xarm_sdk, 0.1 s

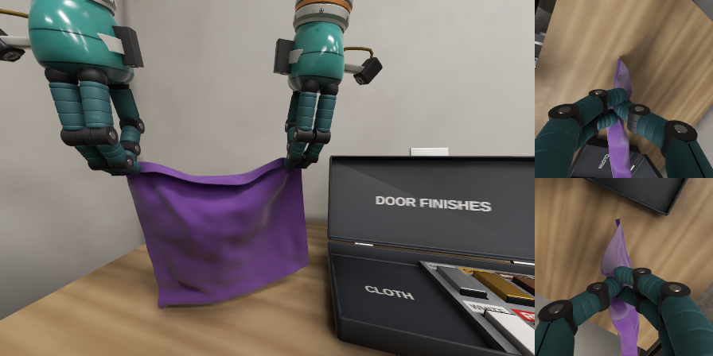R 458 5 259, 23 13 -96, -92 -30 -26, 0, tips 0 -11 145, 12 -1 146, -12 1 146. L 393 213 256, 27 5 -96, 91 30 27, 0, tips 0 0 143, 12 -5 146, -12 -12 143. Base. Camera 199 13 266, 98 14 -14, 14 -99 0
right.set_servo_cartesian([457.8, 4.9, 259.2, -164.9, 3.0, -71.3])
right.set_gripper_position(0)
right.move_thumb(0.0, -11.1, 145.0)
right.move_index(11.5, -1.1, 145.8)
right.move_middle(-11.5, 0.9, 146.4)
left.set_servo_cartesian([392.7, 212.8, 255.8, 164.2, 2.4, 107.8])
left.set_gripper_position(0)
left.move_thumb(0.0, 0.0, 142.9)
left.move_index(11.5, -4.9, 145.8)
left.move_middle(-11.5, -12.3, 142.9)
base.move(0.0, 0.0, 0.0)

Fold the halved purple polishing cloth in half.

right.set_servo_cartesian([451.8, -6.8, 299.3, -162.3, 3.0, -69.2])
right.move_thumb(0.0, 19.5, 126.3)
right.move_index(11.5, -23.2, 132.1)
right.move_middle(-11.5, -23.9, 131.3)
left.set_servo_cartesian([377.2, 195.6, 294.9, 162.2, 2.7, 109.7])
left.move_thumb(0.0, -23.5, 126.5)
left.move_index(11.5, 19.0, 133.5)
left.move_middle(-11.5, -2.1, 138.5)
